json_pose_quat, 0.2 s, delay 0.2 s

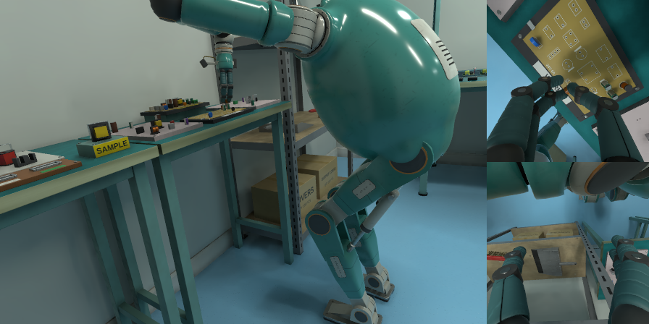R 220 -283 1035, 1 -1 -100, 0 100 -1, 126, tips 0 -75 146, 12 74 147, -12 74 147. L 391 215 863, 1 15 -99, 78 -62 -8, 1, tips 0 7 145, 12 -14 147, -12 -7 145. Base. Camera -321 1001 949, 62 -73 -29, -78 -61 -12
{"right": {"position": [0.220, -0.283, 1.035], "rotation": [0.004, 0.000, 1.000, -0.003], "gripper": 0.126, "thumb": [0.000, -0.075, 0.146], "index": [0.012, 0.074, 0.147], "middle": [-0.012, 0.074, 0.147]}, "left": {"position": [0.391, 0.215, 0.863], "rotation": [0.063, -0.898, -0.433, -0.037], "gripper": 0.001, "thumb": [0.000, 0.007, 0.145], "index": [0.012, -0.014, 0.147], "middle": [-0.012, -0.007, 0.145]}, "base": [0.000, 0.000, 0.000]}

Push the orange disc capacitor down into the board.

{"right": {"position": [0.220, -0.283, 1.036]}, "left": {"position": [0.391, 0.216, 0.857], "rotation": [0.064, -0.898, -0.433, -0.037], "gripper": 0.000, "thumb": [0.000, -0.001, 0.141], "index": [0.012, -0.015, 0.147], "middle": [-0.012, 0.003, 0.140]}}
